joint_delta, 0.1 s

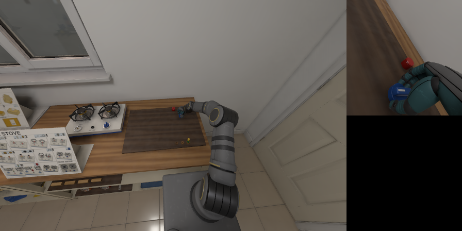R joints 22 62 28 75 -6 14 -34, 642 24 37, 2 1 -100, 91 41 2, 29, tips 14 17 105, 20 58 105, 5 58 105. Torso joints 585. Base. Head -6 49. Camera 18 151 755, 66 -7 -75, -10 -100 0

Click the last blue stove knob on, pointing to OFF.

R500518500494497491493485t501515497i499493498m500492497 B500500500
